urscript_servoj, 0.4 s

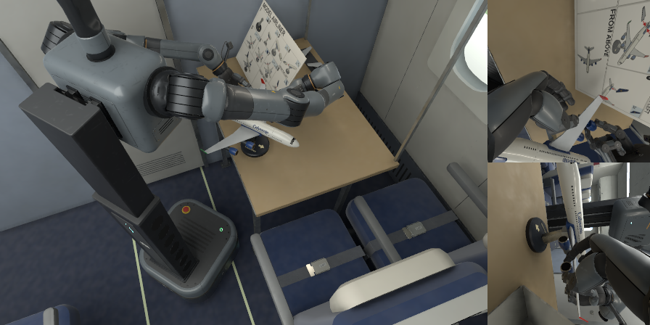R joints 44 50 -64 43 -52 108 -8, 484 -254 974, 0 71 -70, -97 18 19, 2, tips 17 40 120, 26 72 124, 6 45 64, -14 43 56. L joints 44 31 -66 79 -90 43 -61, 485 -139 982, -5 -98 -17, -9 -17 98, 19, tips 17 -29 123, 25 -65 124, 6 -65 125, -13 -40 66. Torso joints 814. Base. Camera -320 -660 1939, 44 33 -84, 52 -85 -6
servoj([0.7701, 0.8779, -1.1245, 0.7488, -0.9015, 1.8863, -0.1402]) # right
rq_move(251) # right
set_thumb([0.017, 0.040, 0.120]) # right
set_index([0.026, 0.072, 0.124]) # right
set_middle([0.006, 0.045, 0.064]) # right
set_ring([-0.014, 0.043, 0.056]) # right
servoj([0.7661, 0.5414, -1.1464, 1.3750, -1.5741, 0.7569, -1.0565]) # left
rq_move(204) # left
set_thumb([0.017, -0.029, 0.123]) # left
set_index([0.025, -0.065, 0.124]) # left
set_middle([0.006, -0.065, 0.125]) # left
set_ring([-0.013, -0.040, 0.066]) # left
set_torso([0.814])
set_base([0.000, 0.000, 0.0000])

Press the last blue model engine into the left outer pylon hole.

servoj([0.7981, 0.8542, -1.1505, 0.7116, -0.9312, 1.9046, -0.1556]) # right
rq_move(255) # right
set_thumb([0.027, 0.076, 0.097]) # right
set_index([0.022, 0.011, 0.080]) # right
set_middle([0.006, 0.044, 0.064]) # right
set_ring([-0.013, 0.042, 0.057]) # right
servoj([0.7762, 0.5055, -1.1562, 1.3561, -1.5935, 0.7382, -1.0275]) # left
rq_move(205) # left
set_middle([0.006, -0.064, 0.125]) # left
set_ring([-0.013, -0.040, 0.067]) # left
set_base([0.000, 0.000, 0.0002])
